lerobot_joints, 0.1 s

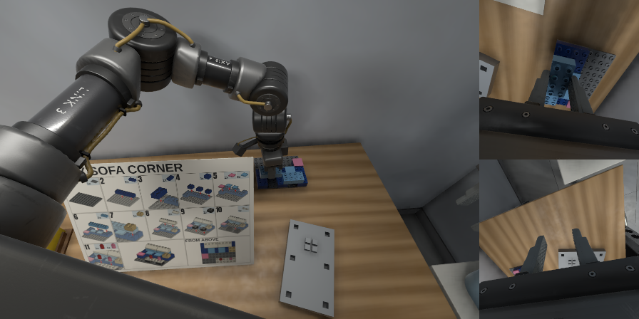R joints 127 53 -124 127 -74 15 57, 420 -361 242, 0 0 -100, -97 -22 0, 42. L joints 93 6 -111 88 -63 3 102, 532 33 90, 4 -11 -99, 94 33 0, 31. Torso joints 719. Base. Head 15 52. Camera 123 18 648, 59 16 -79, 26 -97 0
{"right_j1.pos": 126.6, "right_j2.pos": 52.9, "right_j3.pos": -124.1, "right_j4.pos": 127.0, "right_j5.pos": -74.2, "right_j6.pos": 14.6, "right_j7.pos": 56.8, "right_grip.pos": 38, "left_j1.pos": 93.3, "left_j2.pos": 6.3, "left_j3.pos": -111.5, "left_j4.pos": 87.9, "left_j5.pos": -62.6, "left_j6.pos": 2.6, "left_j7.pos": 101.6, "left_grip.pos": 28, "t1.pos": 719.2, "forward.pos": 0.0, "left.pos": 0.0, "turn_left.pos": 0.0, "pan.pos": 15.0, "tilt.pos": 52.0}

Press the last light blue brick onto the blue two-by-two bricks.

{"right_j1.pos": 126.6, "right_j2.pos": 52.8, "right_j3.pos": -124.1, "right_j4.pos": 127.0, "right_j5.pos": -74.2, "right_j6.pos": 14.6, "right_j7.pos": 56.8, "right_grip.pos": 38, "left_j1.pos": 91.6, "left_j2.pos": 5.1, "left_j3.pos": -111.9, "left_j4.pos": 86.1, "left_j5.pos": -61.5, "left_j6.pos": 1.6, "left_j7.pos": 100.5, "left_grip.pos": 0, "t1.pos": 719.2, "forward.pos": 0.2, "left.pos": 0.0, "turn_left.pos": 0.0, "pan.pos": 14.9, "tilt.pos": 52.0}
